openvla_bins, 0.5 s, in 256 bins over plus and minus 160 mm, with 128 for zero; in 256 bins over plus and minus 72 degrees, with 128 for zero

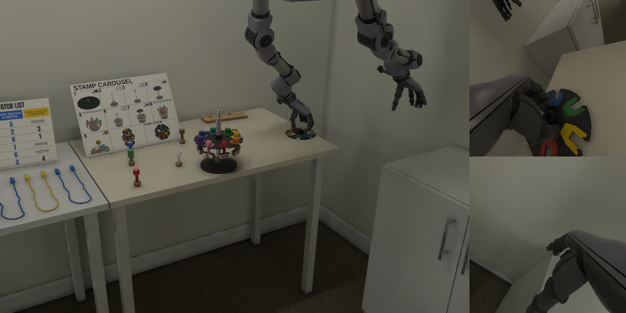R 694 -208 2001, -1 91 41, 87 -19 45, 96, tips 15 -12 123, 26 105 124, 5 106 125, -16 106 122, -40 102 103. L 299 -122 2211, -1 91 41, -97 -10 20, 35, tips 15 -22 125, 23 -72 125, 5 -72 126, -11 -40 66, -27 -37 59. Base. Camera 1608, 1 -91 -41

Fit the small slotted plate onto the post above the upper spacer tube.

128 128 128 128 128 128 255 128 128 128 128 128 128 128 128 128 128 128 128 128 128 128 128 128 128 128 128 128 70 128 123 128 128 132 128 128 132 128 128 128 128 128 128 128 128 128 128
